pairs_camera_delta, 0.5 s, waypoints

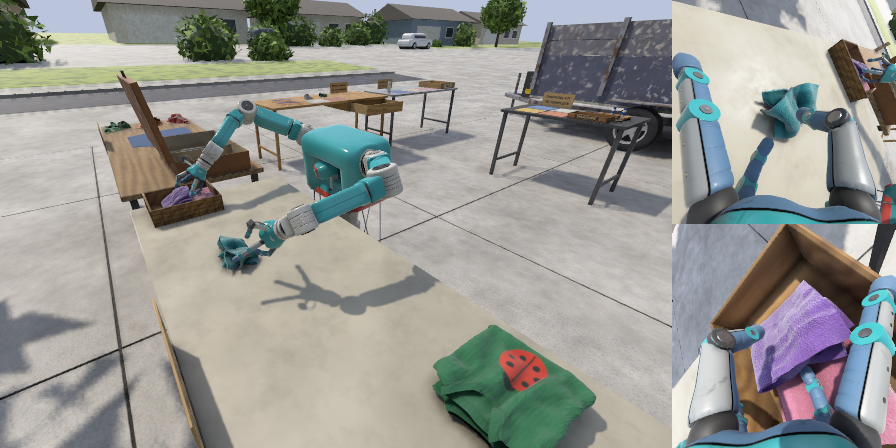R -671 -151 1412, -58 81 -1, 58 42 69, 59, tips 0 -37 123, 96 0 109, 0 36 123, -92 0 112. L -250 59 962, -76 33 56, -52 -83 -22, 40, tips 0 27 123, 95 0 110, 0 -27 123, -96 0 108. Base. Camera 640, -1 -87 -49

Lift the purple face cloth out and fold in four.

R: position x=-14 y=+6 z=-8 rotation rx=-0.1 ry=-0.1 rz=+0.1 grip=-1 thumb thumb_x=+0 thumb_y=+0 thumb_z=+0 index index_x=+0 index_y=+0 index_z=+0 middle middle_x=+0 middle_y=+0 middle_z=+0 ring ring_x=-4 ring_y=+0 ring_z=-4 | L: position x=+0 y=+0 z=+0 thumb thumb_x=+0 thumb_y=+0 thumb_z=+0 index index_x=+2 index_y=+0 index_z=-2 middle middle_x=+0 middle_y=+0 middle_z=+0 ring ring_x=+0 ring_y=+0 ring_z=+0 | base forward=+0 left=+0 turn_left=+0.0
